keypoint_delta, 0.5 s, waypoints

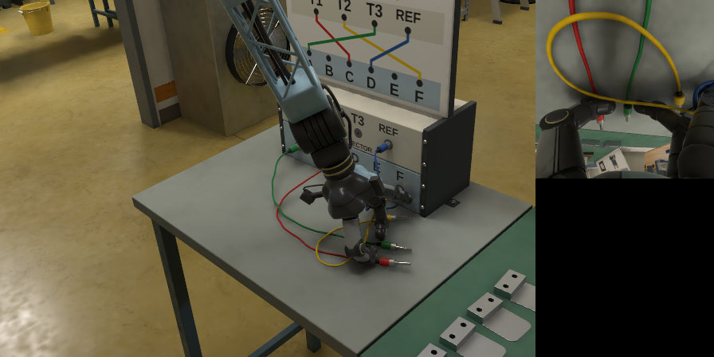R 138 728 912, 36 93 -8, 43 -9 90, 27, tips 0 -26 158, 30 126 155, 0 24 160, -30 125 156. Camera 735, -5 52 85, 99 10 0

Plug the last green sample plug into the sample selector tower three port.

R500504500498500496502500504t500500500i500499501m500501500r500499500
